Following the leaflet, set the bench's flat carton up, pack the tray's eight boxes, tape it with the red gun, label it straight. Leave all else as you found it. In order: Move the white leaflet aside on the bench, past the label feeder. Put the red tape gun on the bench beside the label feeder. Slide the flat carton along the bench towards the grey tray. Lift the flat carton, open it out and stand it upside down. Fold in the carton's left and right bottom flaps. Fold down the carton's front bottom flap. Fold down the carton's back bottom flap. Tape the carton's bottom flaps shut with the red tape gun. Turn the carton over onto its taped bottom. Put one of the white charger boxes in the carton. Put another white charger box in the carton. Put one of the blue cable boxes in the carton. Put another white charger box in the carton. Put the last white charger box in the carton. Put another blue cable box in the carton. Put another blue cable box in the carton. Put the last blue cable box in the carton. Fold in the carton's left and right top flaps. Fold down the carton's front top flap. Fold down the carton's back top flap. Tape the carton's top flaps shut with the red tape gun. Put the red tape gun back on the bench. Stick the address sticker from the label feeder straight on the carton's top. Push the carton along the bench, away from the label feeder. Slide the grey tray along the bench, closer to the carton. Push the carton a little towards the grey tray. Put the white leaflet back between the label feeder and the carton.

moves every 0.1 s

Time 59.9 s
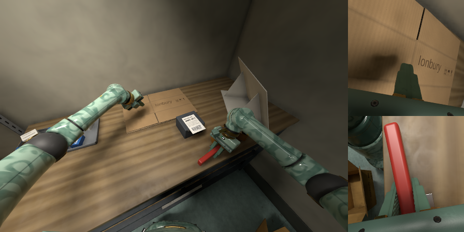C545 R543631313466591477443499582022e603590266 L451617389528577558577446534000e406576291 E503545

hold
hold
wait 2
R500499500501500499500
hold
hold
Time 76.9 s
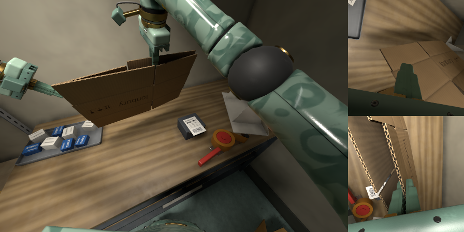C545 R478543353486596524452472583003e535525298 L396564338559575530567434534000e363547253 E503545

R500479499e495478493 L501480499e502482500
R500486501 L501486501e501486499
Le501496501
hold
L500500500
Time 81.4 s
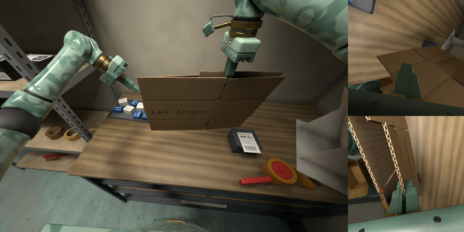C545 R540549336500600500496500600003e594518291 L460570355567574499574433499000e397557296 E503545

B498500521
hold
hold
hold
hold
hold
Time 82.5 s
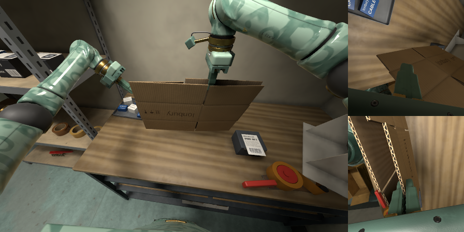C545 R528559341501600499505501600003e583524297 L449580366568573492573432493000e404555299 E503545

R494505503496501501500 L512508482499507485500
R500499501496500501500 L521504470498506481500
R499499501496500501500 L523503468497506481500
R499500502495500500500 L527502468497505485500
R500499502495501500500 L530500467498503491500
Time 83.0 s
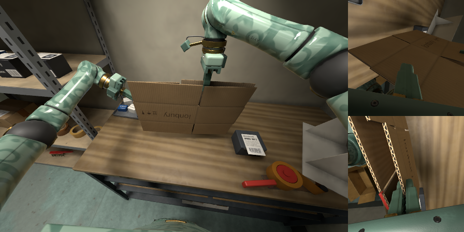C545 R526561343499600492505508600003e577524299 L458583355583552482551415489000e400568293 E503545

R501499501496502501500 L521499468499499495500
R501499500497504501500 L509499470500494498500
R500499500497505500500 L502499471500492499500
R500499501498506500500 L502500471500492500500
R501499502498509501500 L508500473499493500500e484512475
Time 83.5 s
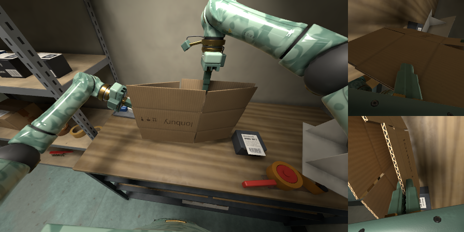C545 R526561344499599484510516598003e575523299 L466583338588547490547412494000e389577280 E503545

R502499501498513501500 L514499475499493500500e489512478
R501499501498514501500 L517499476500492499500
R501499501498514502500 L519500476500492499500
R500499500498514502500 L524500479500492500500
R501498500499515501500 L530500482500492500500
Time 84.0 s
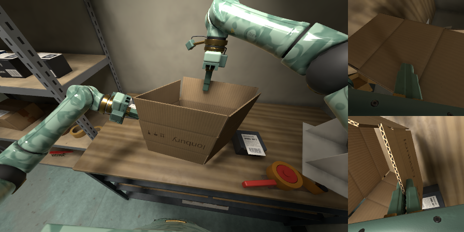C545 R527561344494598480529521594003e575522299 L473583327588547502547412501000e385582270 E503545

R501499500500516501500 L534500484500491500500
R502499500500515501500 L535500485500491500500e512512502
R501499499500514501500 L534499489500491500500e517513506
R500499499501512500500 L533499494500492500500e521513509
R500499499502511499500 L533499496500492500500
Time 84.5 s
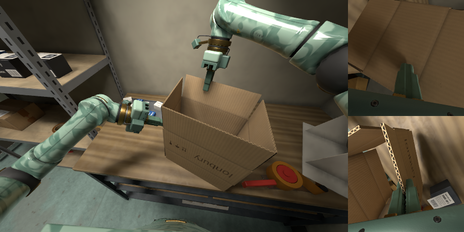C545 R527561344488598481552522583003e578521298 L492583320586547518546412509000e392588272 E503545

R501499500502511499500 L534499497500492499500
R500499499501511500500 L534499499500492499500
R500499499502510499500 L532500501500492500500
R500499499501507499500 L520500502500494500500
L506499501500499500500
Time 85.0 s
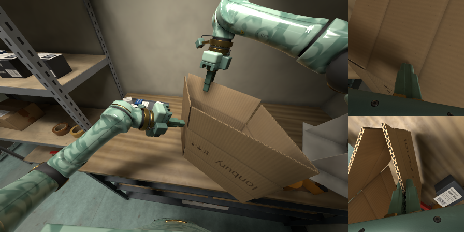C545 R527561344488598485565519574003e581520297 L508583320583547530544411515000e405594277 E503545

R499499499500503501500 L490500505500505501500
R499499500500505501500 L478500510500511501500
R500499499498507501500 L473500513500513500500e479486500
R501499499497506501500 L472499513500513500500e483488500
R501500498497506501500 L473500513500514500500
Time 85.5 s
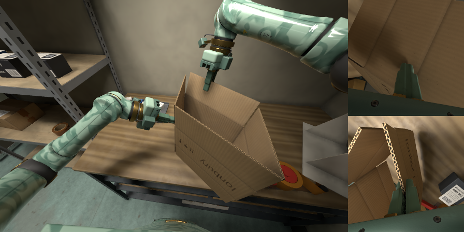C545 R528561344485598486571520568003e582520296 L498583324587547515547412508000e397588277 E503545

R501499499498506501500 L473499514500514500500
R501499499499506501500 L475499521500514500500
R500499499499506501500 L479499527500515500500
R501500499499506501500 L481499531500516500500
R501499499499506501500 L481499531500516500500
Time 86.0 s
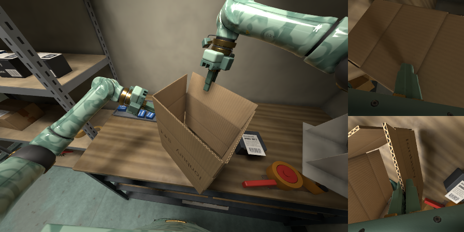C545 R528561344483598487578522559003e584520296 L485583336588547491547412495000e398580285 E503545

R500499498499506501500 L480499531500516500500
R500499498499506501500 L481500531500515500500
R500499499500506500500 L484500536501511501500
R501499499500505500500 L488500537501506501500
L494499523500503501500
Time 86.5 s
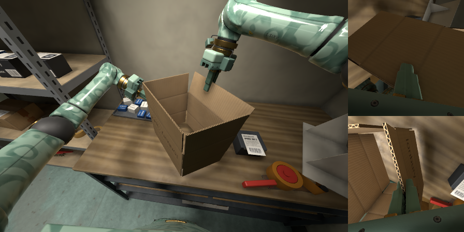C545 R528561343481598488584522550003e586519295 L476583354584546471543411485000e413566300 E503545

L498500508
hold
hold
hold
hold
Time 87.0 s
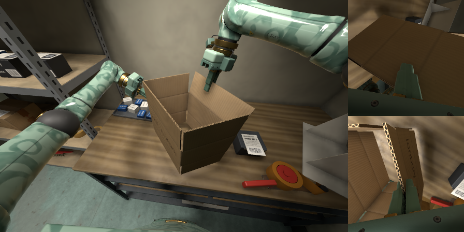C545 R528561343481598488584522550003e586519295 L475583356583547470544412484000e415564302 E503545

hold
L499499499
hold
hold
hold
R500499496500510501500 L485496496504502508500
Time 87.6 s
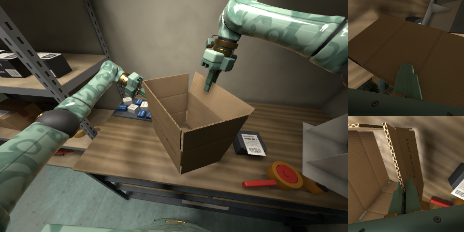C545 R528561343481597489584522549003e586519295 L475583356583548470545412484000e415564302 E503545

R499499494500520501500 L470492494508505516500
R499498492500523500500 L462489492509506519500
R499498491499523500500 L464490491509506519500
R498499486499524501500 L476492488507505516500
R496500480500525501500 L489494483505504512500
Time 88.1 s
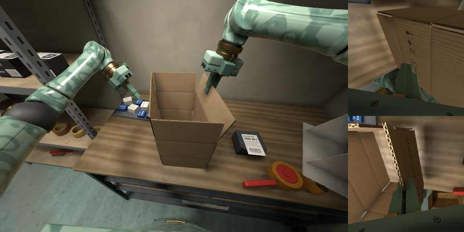C545 R528561339478598497597522512003e593516291 L459579353563573473566432468000e405556300 E503545

R496501476500525501500 L495495479504503510500
R495503475499525501500 L495494479504503510500
R494506476499525501500 L495494479504503509500
R494510477499525500500 L496495480504503509500
R495520479499523500500 L496495480504503509500
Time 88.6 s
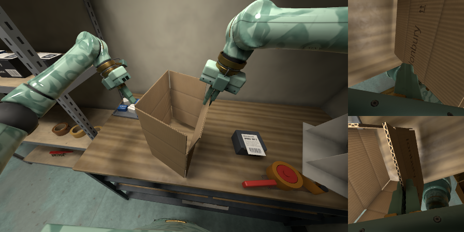C545 R525566326480598509590522462003e599510285 L457576341545586477575449458000e396553296 E503545

R496529482500519501500 L495494480504503510500
R497528488500511501500 L495494480504503510500e491492495
R499521495 L496494482503503509500e493493496
R500510499 L497496488502502505500
R500504499500500500500
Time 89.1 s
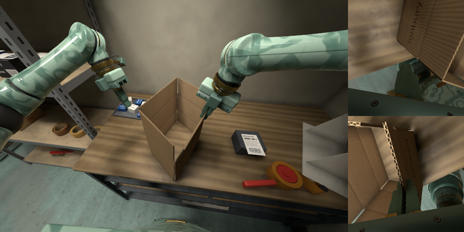C545 R524576323480597511583523450003e600512285 L454574333532593481580463452000e392549294 E503545

hold
hold
R500499500500500500500
hold
hold
hold
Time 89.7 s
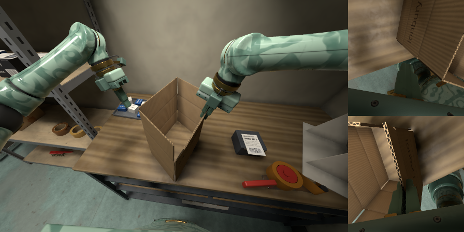C545 R524576323480597511583523450003e600512285 L454574333532593481580462453000e392549293 E503545

R500500499500500500540
R500500499500500500540
R500500499500500500540
R500499500500500500540
R500499500500500500540
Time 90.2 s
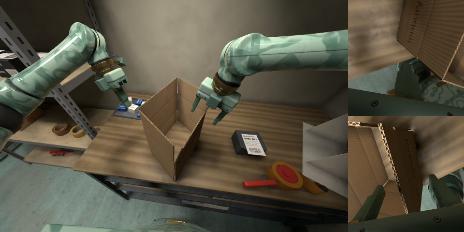C545 R524576322480597511583523450078e600512285 L454574333532593481580462453000e392549293 E503545

R500499500500500500532
R500500499
hold
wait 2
R500499500 L500499499
R504482498501498499500 L498498487503499501500
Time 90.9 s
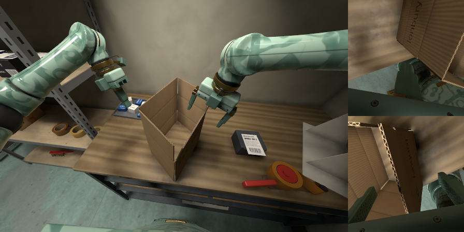C545 R524576323480597511583523450110e600512285 L454574333532593481580462453000e392549293 E503545

R509459496501496498500 L496497470508498501500
R507458502501487497500 L494496458510498501500
R501473512501475496500 L494496456511498501500
R497489522501468495500 L497498458510500502500e477501476
R496497526501466494500 L503499459510503503500e485499483
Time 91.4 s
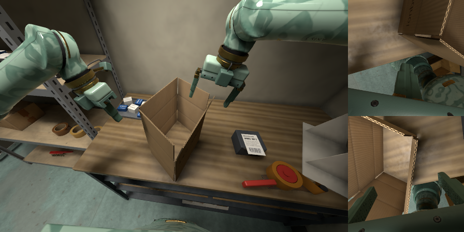C545 R526561327483598507596518479110e598508285 L452572314530595499582473449000e379550282 E503545

R496500525501466494500 L513500462509509505500e499497499
R497499523502465494500 L523502466507516507500
R497499524502465495500 L530505474505521509500
R497500526502466495500 L533506482503522510500
R496501526502466494500 L533506485502523510500
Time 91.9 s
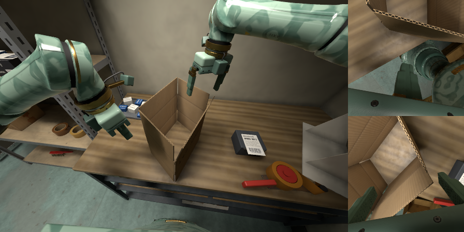C545 R523561340490599500590509542110e585514294 L464574299518598504566491425000e387547290 E503545

R496500525502466494500 L533506486502523510500
R496499524502466494500 L533505486503522509500e548493529
R497499525502466494500 L533505487503522509500e550493525
R497499518502476496500 L523504491502516506500e536494515
R498499508502489498500 L510501495501507503500e516499507
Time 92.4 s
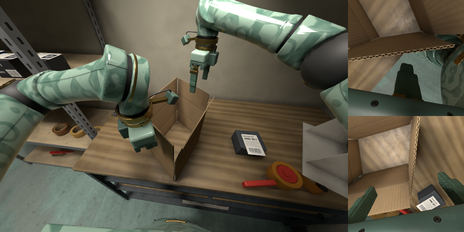C545 R521561352500600499551501586110e570519299 L480577292502600505533504406000e410543304 E503545

Le503500501
hold
hold
hold
L500500500
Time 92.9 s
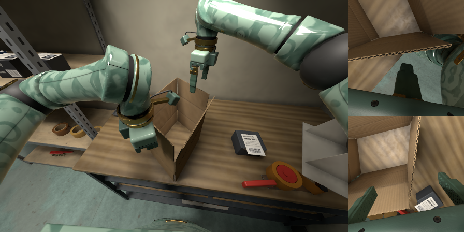C545 R521561353500600500551500586110e570520300 L480577292502600505533504406000e411543305 E503545

R501504500 L501500501
R502517502 L504500506e501497501
R501528501 L506499511e502494501
R497531495 L507499514e503498502
R493524488 L508499514e505501502
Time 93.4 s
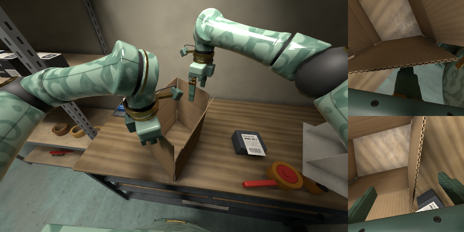C545 R521571352500600500551500586110e572525300 L483577297502600504533503406000e412541305 E503545

R491512484 L509500515502500498500
R490502483 L511500517504500497500
R490500483 L511502518507501496500
R490500484 L511505519510499494500
R489502483 L511509519511492492500
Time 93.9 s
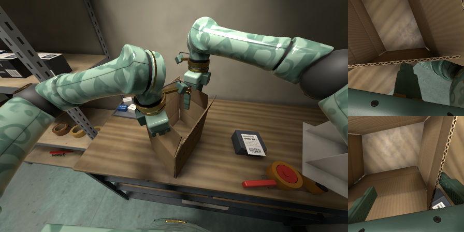C545 R517574345501600501551499586110e574526300 L488578305508599513533510406000e415546306 E503545

R487504480 L510512518510485490500e500526497
R487507479499500501500 L509514516509478487500e498528495
R487511480 L508516513508474485500e496528493
R487516481 L506517510507473484500e494528491
R489520482 L504517506505474484500e494528490
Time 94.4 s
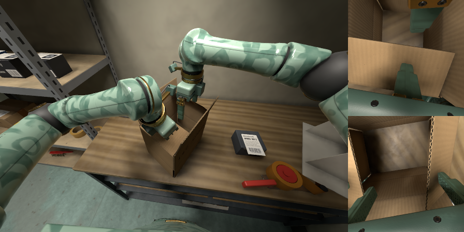C545 R510579335501600502552498585110e575527300 L493586313522591535572510431000e414559303 E503545

R491523485 L502516504504477485500e493526490
R493525488 L501515502502482488500e494523490
R494526492 L501515501500490493500
R496526496 L502513500
R499523499
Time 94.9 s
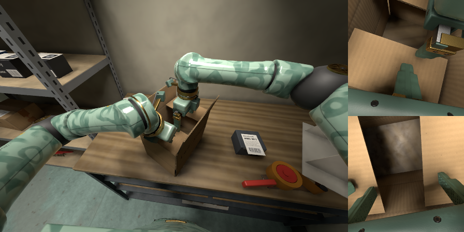C545 R508590330501600501552499585110e575533301 L493590314526586543586500448000e411567300 E503545

R500518501 L500497500498500500500
R501510500 L495469498494500499500
R500505500 L489444497490500498500
L484435498487501497500e484447506
L479437503485502495500e480459498
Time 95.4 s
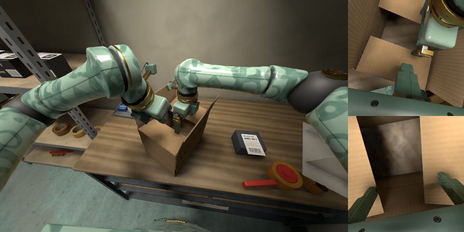C545 R508594331500600501552499586110e575536301 L488569313529591529585490448000e407551302 E503545

L469448513483503493500
L460461523481503491500
L453477531479504488500
L452492536479504487500e477511484
L455506539479504487500e490516491
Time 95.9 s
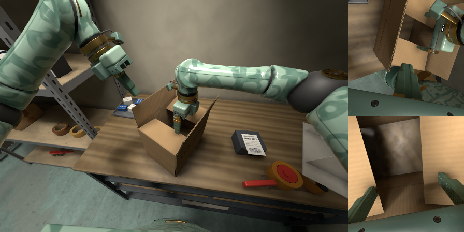C545 R508594330500600501552499586110e575536301 L466555328548588494576456453000e393546295 E503545

L466521539480505488500
L487539533482506490500
L510549522485506493500
L533540503490505496500
R501502499 L543525488495503499500
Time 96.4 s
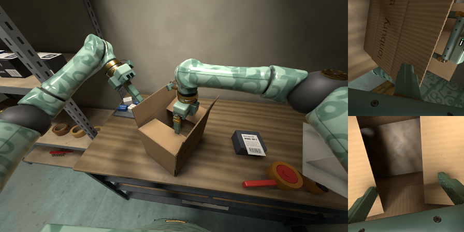C545 R508594330500600500552500586110e575536301 L468574338558574466563433461000e401557298 E503545

L535512484
L524506486500500500500e509513501
L520508488
L520511489
L518513490
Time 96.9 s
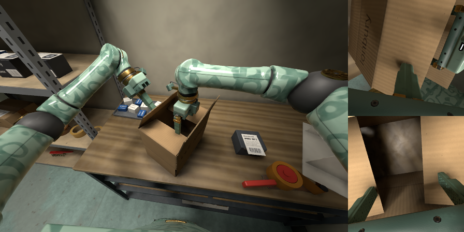C545 R508594330500600500552499586109e575536301 L480578332558574465563433461000e406563299 E503545

L516515492
L514516494
L511516495
L509517496
L507516497
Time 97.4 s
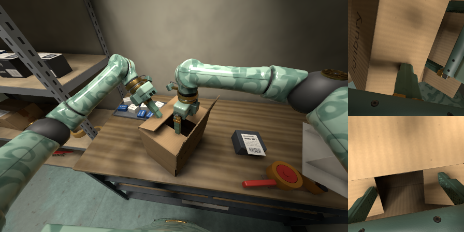C545 R508594331500600501551499586109e575536301 L485585329558574465563433461000e408568298 E503545

L505515499
L504513500
L503511500
L502508500
L502505500
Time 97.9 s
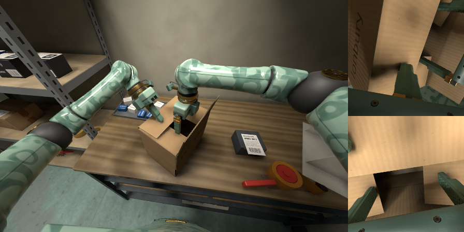C545 R508594330500600500551499586109e575536301 L485589328558574465563433461000e408571297 E503545

hold
hold
R499475501500500500460 L502503500
R500450501500498500460 L502504500
R503441501500488500465
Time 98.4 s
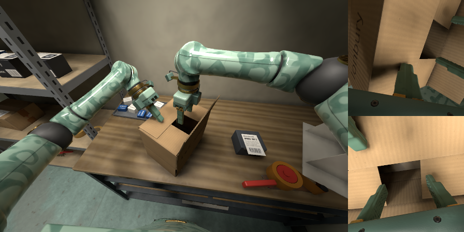C545 R508581330500600501549499587069e575529301 L486589328558574465563433461000e409572296 E503545

R507448501499478500500
R509459502499471500500
R510468503500468500500
R511474503500468500500
R512477503500468500500e504499499
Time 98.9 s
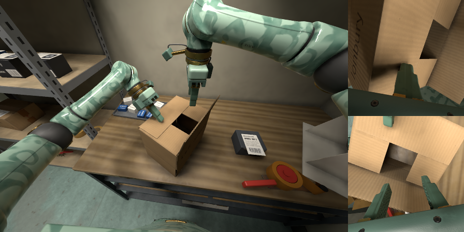C545 R513562331500600500496500600055e577521299 L486589328558574465563432461000e409572296 E503545

R514481503500468499500e506504499
R518485504500468499500
R523491505500468500500
R528497506500468500500
R530506507500468499500e520511495
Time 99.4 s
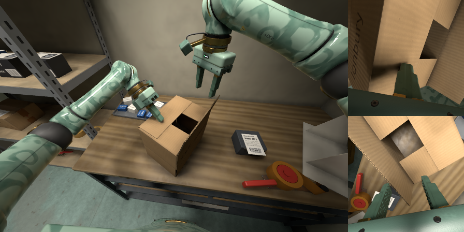C545 R523556334499600500445499584055e583525298 L486588328558574465563432461000e408572296 E503545

R529514507500469499500e521512494
R522533504500472499500e516527498
R511547503500477499500e510540500
R492535509500487500500e491531506
R477515515500496500500
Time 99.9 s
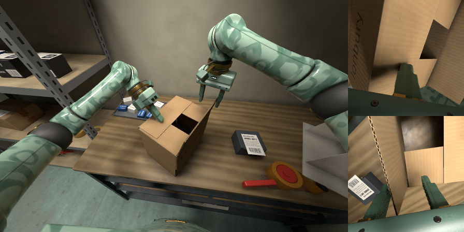C545 R529572338500600500414500551055e588538297 L486589328558574465563433462000e408572296 E503545

R473504516
R475504514
R477505513
R478508512
R478511511
